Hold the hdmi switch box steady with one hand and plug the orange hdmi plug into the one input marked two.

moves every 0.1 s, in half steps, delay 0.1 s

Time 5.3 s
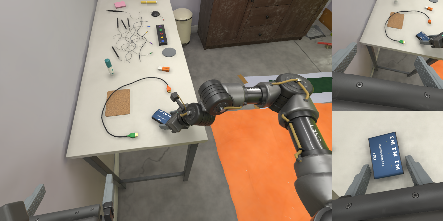C555 R493660343447577537558500582059e588607335 L454586264475559577597515520110e430530168

R498502501500500500490
R498502501500500500490
R498502501500500500490
hold
hold
R500502500
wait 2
R498494494499488498500
R498488486499476498500
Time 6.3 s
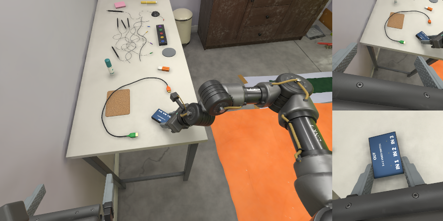C555 R492660343447577537557500582051e588607335 L453586264475559577597515520110e430530168

R499484477500470500500
R498490469500468500500
R497496465500466500500
R496504468500466500500
R498510475501468502500
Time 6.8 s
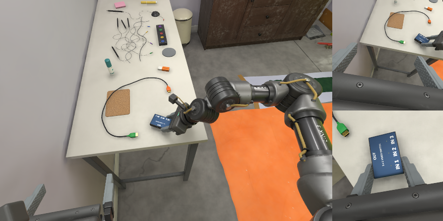C555 R492658337440577521533499595051e593606334 L454586264475559577597515520110e430530168

R500514485499474503500
R501510491499484503500
hold
hold
hold
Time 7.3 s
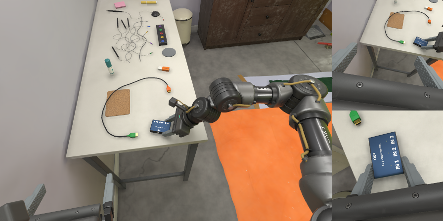C555 R492660334436576511517500598051e597607333 L454586264475559577597515520110e430530168

R500502500500500500517 L509516516500502500492
R500498500 L520534538
R505474503 L532556559501504497500
R508448506499504498500 L538566572501506497500
R507440515489518491500 L541572575503508497500
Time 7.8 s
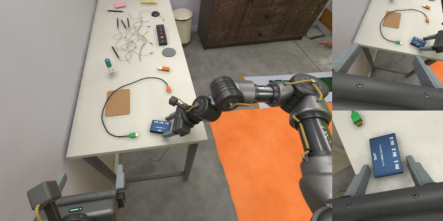C555 R492657334436576511518500598068e597606333 L458595273478559578597514518102e432533176

R502448525478532484500 L543574576503508497500e514556584
R497466537472542478500e430460516 L542576579503510497500e512562578
R496478545473550473500e423446514 L543578581503512495500e509572573
R499484561474554472500e423434510 L545580580504514494500e504582566
R501482575477554474500e426430505 L541578577506514494500e504584558
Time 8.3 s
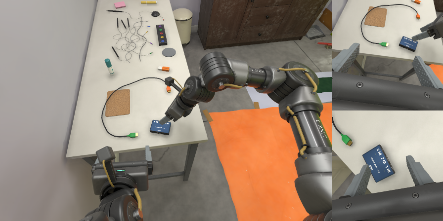C555 R493647342454588513549513586068e585597336 L469614293486558580599510509102e435549197

R503476594479556475500e420424498 L541580577506516494500
R505474608483556474500e415420491 L540578578506518494500
R507478613488554476500e403422485 L538576574506518494500
R507482613491550478500e393430475 L533572569506518494500
R506496597494544481500e386452471 L529564558506518494500
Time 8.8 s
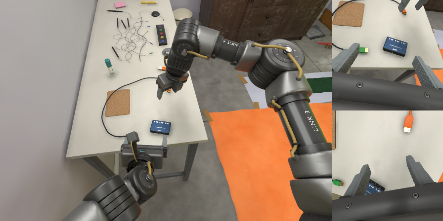C555 R494642368480597513585511551068e565578335 L480634313501555584600505496102e437571211

R504512578497538484500e385478469 L523554547506516494500
R504528566499534484500e379508463 L518548543506514494500
R502536554502526487500e388530464 L515546539505512496500
R497544537502514493500 L511546534503508497500
R498542520 L508534525504504499500
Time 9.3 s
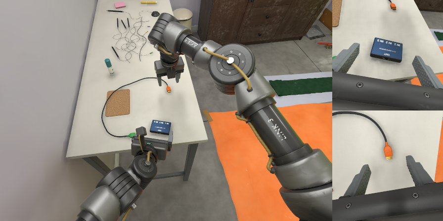C555 R495647385496599513597500524068e536575327 L485648325514551585599501483102e441587217

R501524508502502499500 L506518511502502499500
hold
hold
R499500498
hold
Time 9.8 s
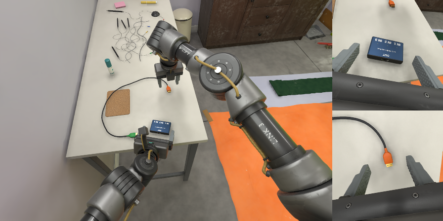C555 R495651387497599513597500523068e531580326 L486651327515550585598500482102e443592219

hold
R501518502500500500473 L503514510
R499534503 L504528518
R499542503 L505534522
R499536504 L502528520
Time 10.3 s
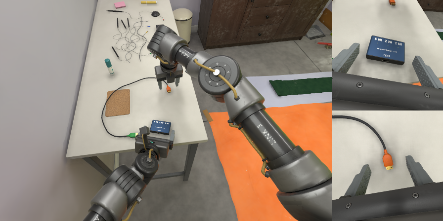C555 R495656387497599513597500523060e531582326 L486655329515550585598500482102e445594220

R501526502 L502522514
R498518501 L502516508
L501508504e502518499
R500504500 Le500514500
hold
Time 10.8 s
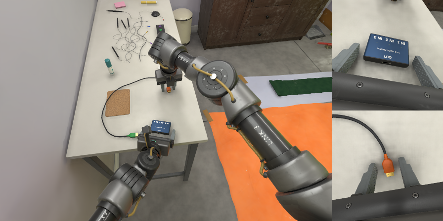C555 R495661388497599513597500523041e530586326 L487659332516550585598500482102e448600222

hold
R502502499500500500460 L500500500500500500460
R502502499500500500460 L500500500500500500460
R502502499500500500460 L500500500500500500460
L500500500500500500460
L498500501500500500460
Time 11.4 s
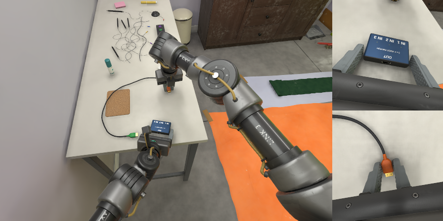C555 R495661388497599514597500523019e531585327 L487659332515550585598500482081e448601221

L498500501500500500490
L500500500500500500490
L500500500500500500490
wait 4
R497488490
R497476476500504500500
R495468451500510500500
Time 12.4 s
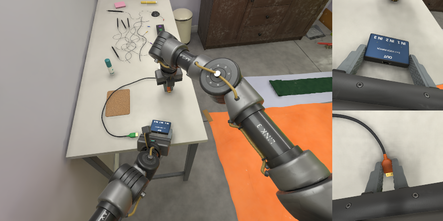C555 R495660386497599514597500523018e532585327 L487659332515550585598500482080e448601221

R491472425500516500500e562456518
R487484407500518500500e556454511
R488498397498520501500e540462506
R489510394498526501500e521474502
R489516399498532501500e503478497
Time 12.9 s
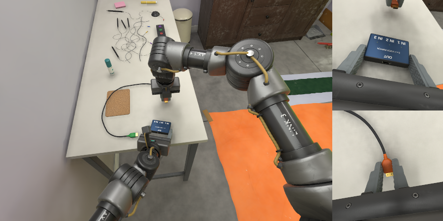C555 R492656366499599515600500508018e546574331 L487659332515550585598500482080e448601221

R490522417497536499500e490490495
R491522440497534499500e486502496
R495518459497524499500
R495508472
R499500484
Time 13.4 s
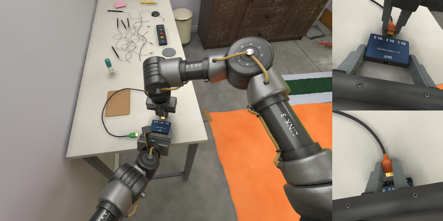C555 R490660349503599514598500482018e545573330 L487659332515550585598500482080e448601221

hold
hold
hold
R497500497
R496500495503500501500
R496500493
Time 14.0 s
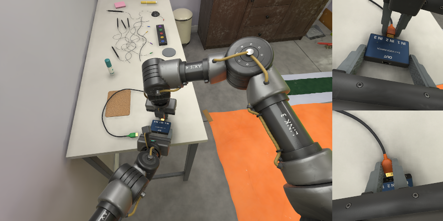C555 R490660348503599513598500482018e545573330 L487659332515550585598500482080e448601221

R498500494
R499500496
R501500496e494488496
R500500494e496486495
R498498494e496486495
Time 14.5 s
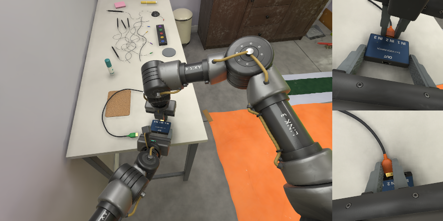C555 R489661346502599515598500482018e544572330 L487659332515550585598500482080e448601221

R498502492 L501500502
R498502492 L501500504
R498502488 L501500508
R498502486 L501500510
R497502484 L502500514
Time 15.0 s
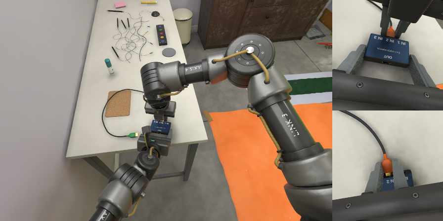C555 R489660345502599516598501482018e544570329 L487659332515550585598500482080e448601221

R496502482 L503500516
R495502483 L504500518
R494502481
L503500516
hold
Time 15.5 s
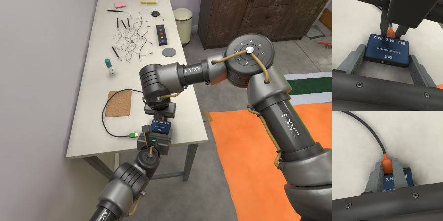C555 R489660345503598517598501481018e543570329 L487659333516551585598500482080e449600222

R496502487 L501500510
R497502490 L502500506
R499502498 L501500502
R499502503 L500500500
hold
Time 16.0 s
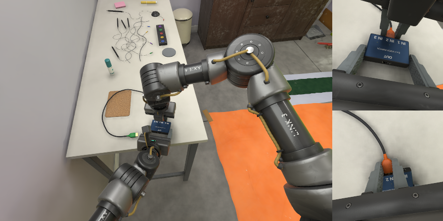C555 R489660345502599515598500482018e544570329 L487659332515550585598500482080e448600222

R501502504
L501500497
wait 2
R500500500500500500522 L501500497500500500516
R499498498
R499488498
R502472499 L501498497
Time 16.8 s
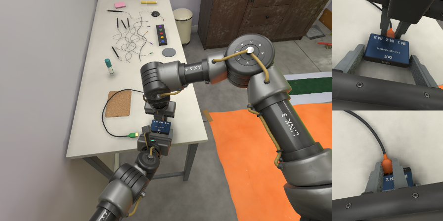C555 R489660345502599514598500482021e544570329 L487659332515550585598500483093e448601221

R504454499 L499490492
R506442498e510462491 L497476484
R509428495e512442484 L496462474
R514420491e515436481 L495452466
R513424489e517446482 L497440457
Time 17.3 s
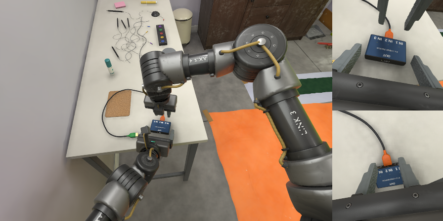C555 R490649344502599514598500482040e546562327 L487655329515550585598500482096e445597220

R514440491e513456483 L496434453
R507464496 L497438457
L498450467
R500500500 L500470481
L498488494
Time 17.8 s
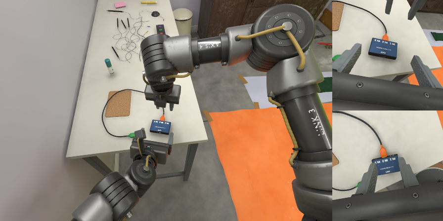C555 R492636343502599514598501482040e550553324 L486640319515550585598500482096e436585213

hold
hold
hold
hold
hold
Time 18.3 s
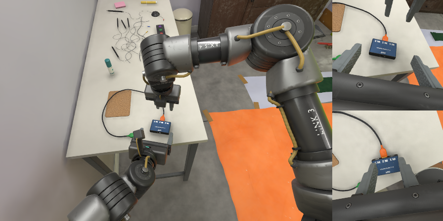C555 R492636343502599514598500482040e550553324 L486639318515550585598500482096e436584213

hold
hold
hold
hold
hold
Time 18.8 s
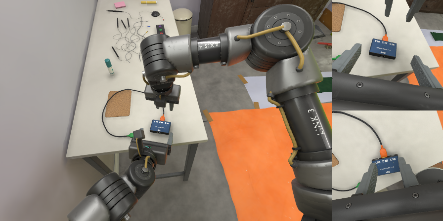C555 R492636343502599514598500482040e549553324 L486639318515550585598500482096e436584213

done
